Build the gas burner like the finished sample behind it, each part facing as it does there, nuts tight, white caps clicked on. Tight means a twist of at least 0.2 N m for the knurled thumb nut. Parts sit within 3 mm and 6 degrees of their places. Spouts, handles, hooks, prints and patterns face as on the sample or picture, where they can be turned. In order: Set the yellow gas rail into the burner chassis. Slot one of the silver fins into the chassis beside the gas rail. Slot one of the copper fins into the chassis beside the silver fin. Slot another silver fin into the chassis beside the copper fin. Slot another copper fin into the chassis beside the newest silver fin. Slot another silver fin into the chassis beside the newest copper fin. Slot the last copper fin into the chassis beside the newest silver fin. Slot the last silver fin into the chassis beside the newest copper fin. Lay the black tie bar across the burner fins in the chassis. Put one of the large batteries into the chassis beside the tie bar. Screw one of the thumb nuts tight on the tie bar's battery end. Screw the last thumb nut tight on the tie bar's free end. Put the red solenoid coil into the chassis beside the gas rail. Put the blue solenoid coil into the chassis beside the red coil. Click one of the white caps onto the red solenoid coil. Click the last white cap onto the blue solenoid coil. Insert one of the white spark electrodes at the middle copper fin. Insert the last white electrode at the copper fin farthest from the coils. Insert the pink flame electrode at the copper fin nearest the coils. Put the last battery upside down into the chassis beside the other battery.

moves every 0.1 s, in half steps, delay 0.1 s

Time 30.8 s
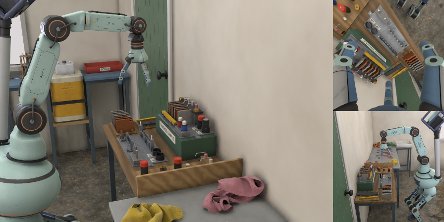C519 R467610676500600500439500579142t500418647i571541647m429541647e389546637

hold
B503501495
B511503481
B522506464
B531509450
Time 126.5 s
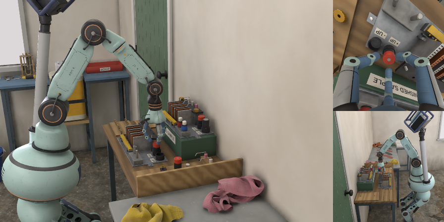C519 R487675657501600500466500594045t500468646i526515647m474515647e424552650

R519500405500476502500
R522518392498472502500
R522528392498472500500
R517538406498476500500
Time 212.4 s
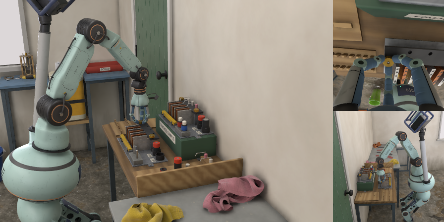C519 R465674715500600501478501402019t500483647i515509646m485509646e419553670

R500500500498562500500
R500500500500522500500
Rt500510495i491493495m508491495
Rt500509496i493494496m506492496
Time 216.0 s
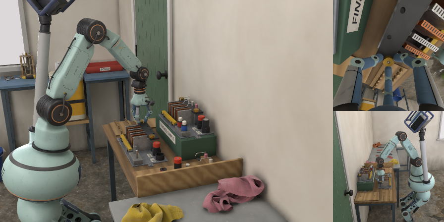C519 R465674715500600500408500462029t500477647i519511646m480511646e419553670

R500502500500478500500
R500500500
hold
Rt500506499i496498500m504498500
R500498500500502500500
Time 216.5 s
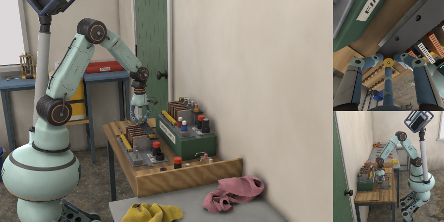C519 R465674715500600501417500445029t500477647i519511646m480511646e419553670

R500498500500504500500t500505500i496498500
R500498498500508500500t500499500i496498500m504498500
R500498498500516500500t500502499i498499499m502499499
R500498500500530500500t500507497i493496497m507496497
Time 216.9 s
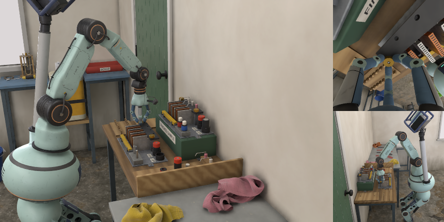C519 R465674715500600501415500448023t500480647i517510647m483509647e419553670

R500498500500546500500t500512495i489494494m512493494
R500500500500572500500t500512495i486493493m513492493
R500498500500594500500i486494493m512491493
R500498500498602500500
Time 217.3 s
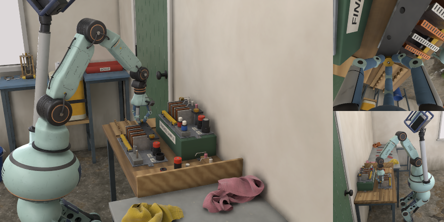C519 R465674715500600501402500481019t500482646i516508646m485510646e419553670

R500498500498602500500
R500498500500604500500i487495493
R500498500500602500500
R500498500500602500500
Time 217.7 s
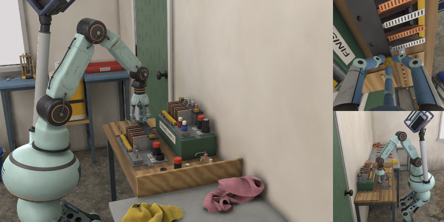C519 R465674715500600501417499556019t500483646i516508646m485510646e419553670

R500498500500604500500
R500498500500604500500
R500498500498604500500
R500498500498604500500i486495493m512490492
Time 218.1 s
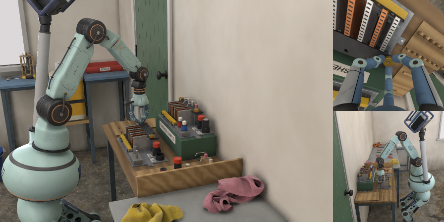C519 R465674715500600501481499598019t500483646i516508646m485510646e418553670

R500500500500604500500
R500498500500602500500
R502498500500604500500
R502500500500604500500
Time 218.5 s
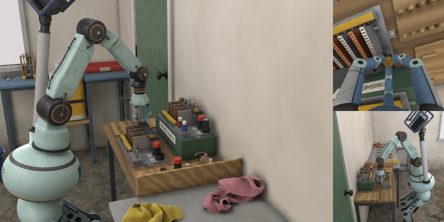C519 R465674715500600500556500583019t500483646i516508646m485509646e418553670

R500498498500596500500i486496493m511490493
R500498498500560500500
R500498498500520500500
hold
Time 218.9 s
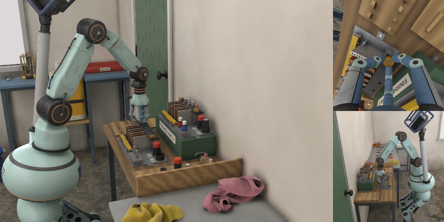C519 R465674715500600500595500532019t500483646i516508646m485510646e419553670

hold
R502498500500506500500t500512494i482495491m514487491
R502498498500516500500t500520489i473490483m522482483
R500498498500528500500t500523487i470488480m526481480
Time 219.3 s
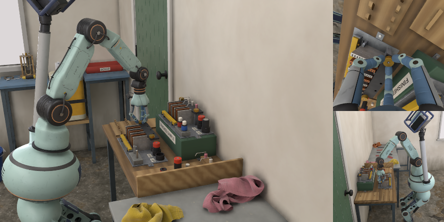C519 R465674715500600500596500528019t500483646i516508646m485509646e419553670

R500498498500536500500
R502498498500542500500
R502498498500544500500
R500498498500544500500
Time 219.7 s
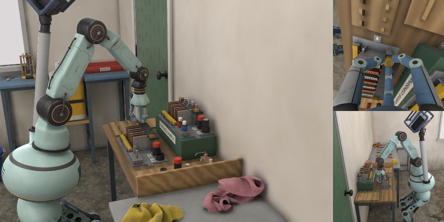C519 R465674715500600500600500503018t500483646i515507646m485509646e419553670

R500498498500544500500i469491480m524479480
R500498500500544500500
R500498500500540500500i467494480m522477480
R500498498500530500500
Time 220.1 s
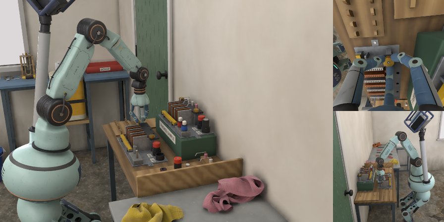C519 R465674715500600501595501470018t500484646i517505646m487511645e419553670

R500498498500522500500i466495480m522475480
R500498498500516500500
R500498498500516500500i466496479m521473479
R500500500500500500500
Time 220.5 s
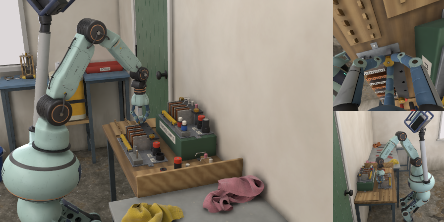C519 R465674715500600501589501454018t500483646i517505646m488512645e419553670

R500500500500492500500
Ri471489481m519473480
hold
Ri474486482m519473480
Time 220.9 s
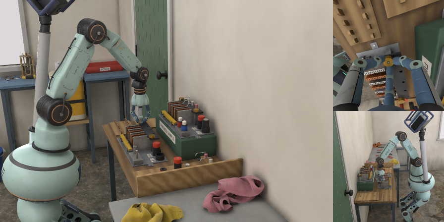C519 R465674715499600501589501455017t500483646i511513645m488511645e419553670

hold
R498500500500504500500
R498500500500506500500t501523487i475486483m520473480
R498500500500508500500
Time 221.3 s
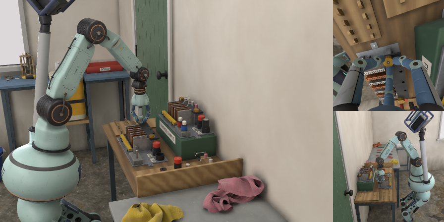C519 R465674715499600501589501455017t500483646i511512645m487511645e419553670

R498500500500508500500
R498500500500508500500t501523487i476485483
hold
R498500500500506500500
